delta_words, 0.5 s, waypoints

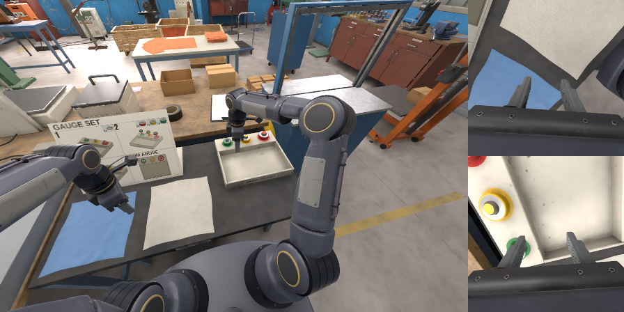R 14 518 519, 0 100 1, 4 1 -100, 65. L -345 486 214, 0 100 0, 68 0 -73, 47. Base. Camera 1426, 0 76 65, 100 0 0

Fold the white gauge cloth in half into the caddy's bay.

R left 92 down 2 near 172 ccw 8 L right 11 down 25 away 15 cw 22 B500500500
